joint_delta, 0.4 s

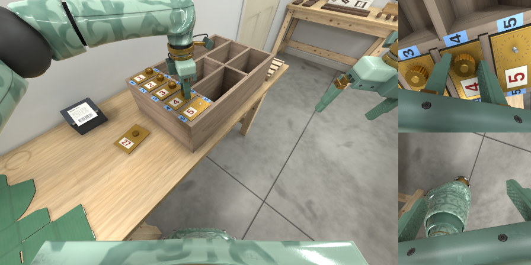R joints 100 74 -71 114 -132 135 3, 427 -373 237, 0 1 -100, -21 -98 -1, 110. L joints 112 12 -100 73 135 -104 20, 569 47 184, 0 0 -100, -95 -32 0, 37. Torso joints 261. Base. Head 0 54. Camera 172 0 499, 58 0 -81, 0 -100 0

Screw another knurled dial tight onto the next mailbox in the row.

R497500500500501496502500 L561481394496552587930500 T501 B500500500
